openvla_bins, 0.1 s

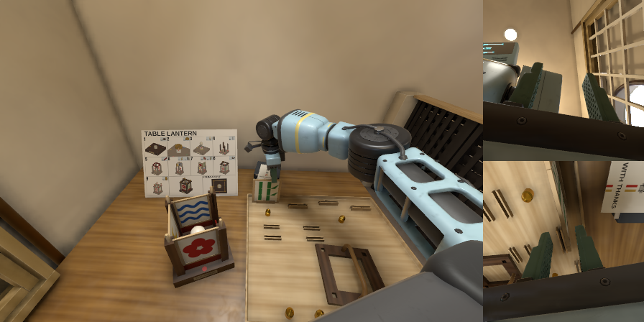R 126 62 709, 16 83 53, 2 -54 84, 30. L -283 374 170, -19 -97 -13, -96 21 -17, 52. Base. Camera 1455, 0 -82 -57

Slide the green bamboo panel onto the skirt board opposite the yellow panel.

128 133 132 128 128 128 69 128 128 128 128 128 128 120 128 128 128
